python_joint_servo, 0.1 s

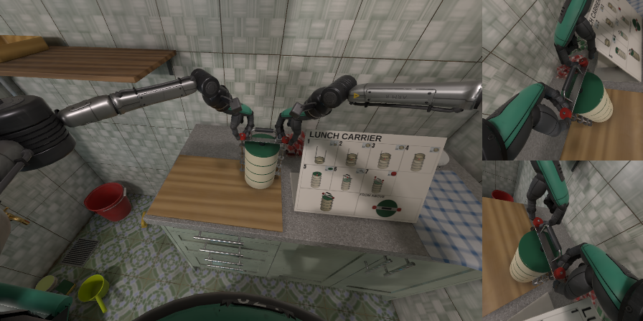R joints 106 34 -118 87 -84 36 -166, 567 -73 1143, 0 0 -100, 78 63 0, 29, tips 15 25 124, 24 69 125, 6 69 126, -10 40 66, -21 39 59. L joints 83 39 -86 85 83 -52 4, 567 77 1142, -1 -1 -100, -73 68 0, 18, tips 15 -30 124, 24 -62 126, 6 -64 125, -11 -43 56, -22 -42 51. Torso joints 444. Base. Head 8 45. Camera 82 11 1506, 70 10 -71, 14 -99 0
right.servo_j([1.855, 0.596, -2.054, 1.523, -1.467, 0.635, -2.901])
right.gripper.move(0.029)
right.move_thumb(0.015, 0.025, 0.124)
right.move_index(0.024, 0.069, 0.125)
right.move_middle(0.006, 0.069, 0.126)
right.move_ring(-0.010, 0.040, 0.066)
right.move_little(-0.021, 0.039, 0.059)
left.servo_j([1.456, 0.674, -1.500, 1.491, 1.448, -0.915, 0.077])
left.gripper.move(0.018)
left.move_thumb(0.015, -0.030, 0.124)
left.move_index(0.024, -0.062, 0.126)
left.move_middle(0.006, -0.064, 0.125)
left.move_ring(-0.011, -0.043, 0.056)
left.move_little(-0.022, -0.042, 0.051)
torso.move(0.444)
base.move(0.000, 0.000, 0.000)
head.move(0.142, 0.784)

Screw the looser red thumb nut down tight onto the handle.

right.servo_j([1.856, 0.595, -2.055, 1.524, -1.469, 0.635, -2.898])
right.gripper.move(0.021)
right.move_thumb(0.015, 0.029, 0.124)
right.move_index(0.024, 0.065, 0.125)
right.move_middle(0.006, 0.063, 0.126)
left.servo_j([1.456, 0.676, -1.499, 1.493, 1.449, -0.916, 0.074])
left.gripper.move(0.003)
left.move_thumb(0.014, -0.040, 0.121)
left.move_index(0.022, -0.054, 0.123)
left.move_middle(0.006, -0.059, 0.123)
left.move_ring(-0.011, -0.044, 0.056)
